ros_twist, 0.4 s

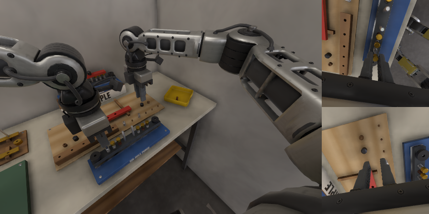R 528 -103 78, 0 0 -100, -94 -33 0, 22. L 358 46 89, 0 0 -100, -94 -33 0, 11. Base. Camera 118 -30 385, 70 -27 -67, -36 -93 0

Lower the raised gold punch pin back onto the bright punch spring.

right_twist: {linear: {x: 0.000, y: 0.000, z: 0.000}, angular: {x: 0.00, y: 0.00, z: 0.00}}
right_gripper: {position: 0.022}
left_twist: {linear: {x: 0.000, y: 0.000, z: -0.046}, angular: {x: 0.00, y: 0.00, z: 0.00}}
left_gripper: {position: 0.000}
cmd_vel: {linear: {x: 0.000, y: 0.000}, angular: {z: 0.000}}
